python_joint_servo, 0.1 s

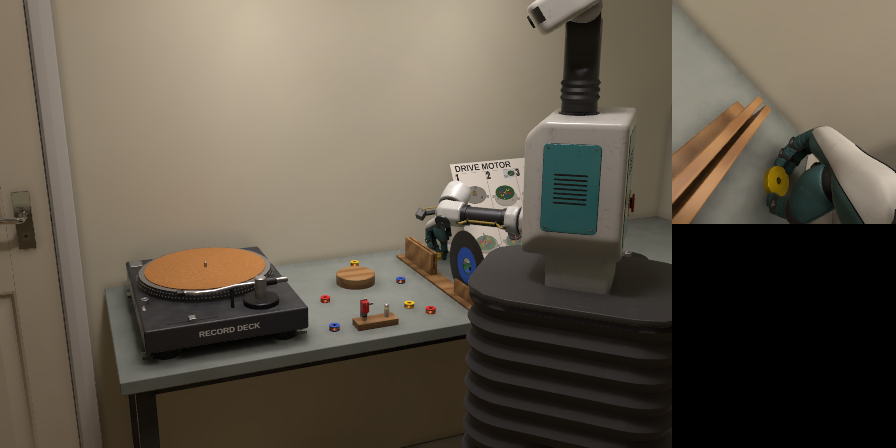R joints 8 45 77 14 -62 40, 426 -622 17, -11 -12 -99, 73 -69 0, 30, tips 15 23 124, 24 67 126, 6 67 125, -9 40 61, -20 39 55. Torso joints 359. Base. Camera -150 1325 716, 40 -87 -29, -91 -42 -1
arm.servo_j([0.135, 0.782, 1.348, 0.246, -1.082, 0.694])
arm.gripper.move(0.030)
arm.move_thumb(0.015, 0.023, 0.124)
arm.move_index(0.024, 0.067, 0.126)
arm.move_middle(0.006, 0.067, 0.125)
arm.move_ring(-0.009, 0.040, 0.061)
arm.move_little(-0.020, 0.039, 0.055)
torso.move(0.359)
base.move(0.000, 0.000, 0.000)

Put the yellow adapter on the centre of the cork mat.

arm.servo_j([0.136, 0.781, 1.347, 0.248, -1.083, 0.692])
arm.gripper.move(0.015)
arm.move_thumb(0.017, 0.045, 0.118)
arm.move_index(0.022, 0.057, 0.123)
arm.move_middle(0.006, 0.056, 0.121)
arm.move_ring(-0.010, 0.040, 0.059)
arm.move_little(-0.021, 0.039, 0.053)
